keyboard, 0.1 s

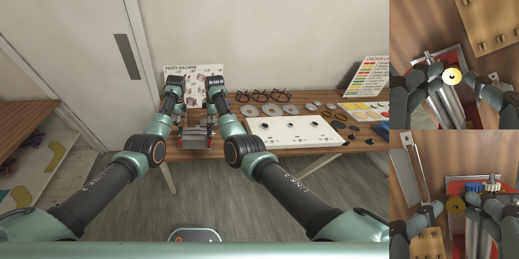R 84 539 523, 0 100 0, 1 0 -100, 28, tips 0 -23 146, 12 22 147, -12 22 146. L -80 539 524, 0 100 0, 39 0 92, 27, tips 0 23 145, 12 -22 147, -12 -22 146. Base. Head 0 49. Camera 671, 0 76 65, 100 0 0

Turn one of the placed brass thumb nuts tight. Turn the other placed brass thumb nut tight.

R> x9 thumb 0 2 0 index 0 -2 0 middle 0 -2 0 L> s1 x8 thumb 0 -2 0 index 0 2 0 middle 0 2 0
